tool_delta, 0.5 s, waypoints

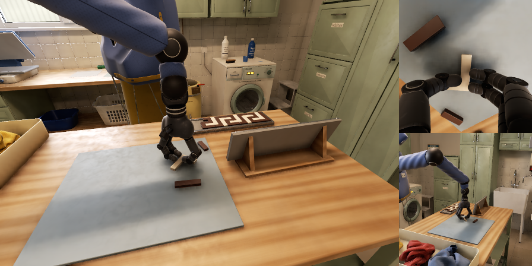R -72 411 503, 0 100 0, -88 0 47, 12, tips 0 -19 158, 15 16 160, -15 16 160. Camera 430, -1 52 86, 100 1 0

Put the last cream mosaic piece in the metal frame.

R451514462500500478488t500505498i500497499m500496499
